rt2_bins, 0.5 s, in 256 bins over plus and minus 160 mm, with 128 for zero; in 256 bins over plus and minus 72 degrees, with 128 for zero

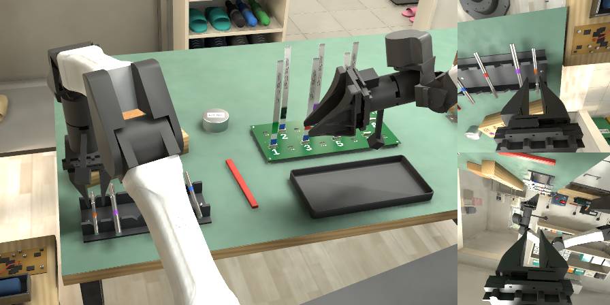R 418 -34 163, 26 94 -21, -96 24 -13, 25. L 501 345 54, -1 -2 -100, 20 98 -2, 22. Camera -244 478 721, 71 -37 -60, -43 -90 5

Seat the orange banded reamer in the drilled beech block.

0 128 128 128 128 128 128 171 122 131 127 131 132 129 182
